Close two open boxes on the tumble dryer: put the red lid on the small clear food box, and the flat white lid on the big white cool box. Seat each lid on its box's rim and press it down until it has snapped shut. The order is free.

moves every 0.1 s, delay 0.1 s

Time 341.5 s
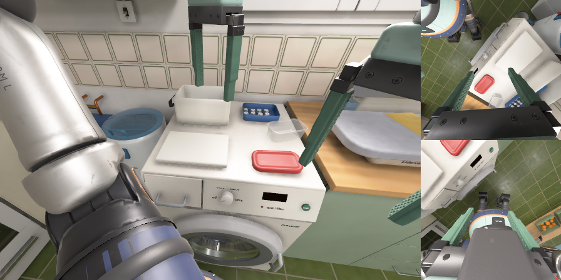C541 R539541276500600499561500421080e571494215 L501532325500600501439500579080e435496312

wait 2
L499500501500498500500
L499501503500496499500
L498502505500493499500
L497502507500490498500e495506504
L496503509500488498500e493508506
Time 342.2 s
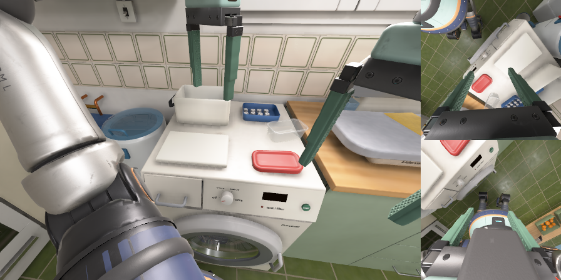C541 R539541276500600499561500421080e571494215 L500532327502600501431501573080e433497313

L495504511500485497500e492509506
L494505512499482497500e491510506
L494506513499480497500e491511507
L493507515498478497500e490513507
L493508517498476496500e489515508
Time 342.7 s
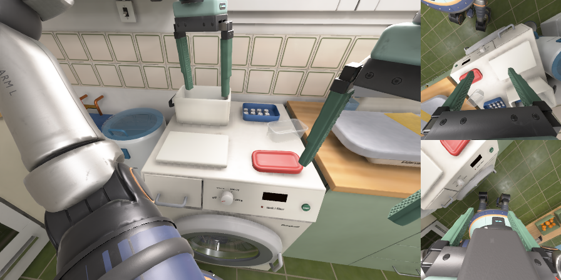C541 R539541276500600499561500421080e571494215 L497535333507600501413506549080e429501316

L493510517498473496500e489517508
L493512518497471496500e489518509
L494513518496471496500e490519509
L494515518495470496500e490521510
L495517518494468496500e491523511
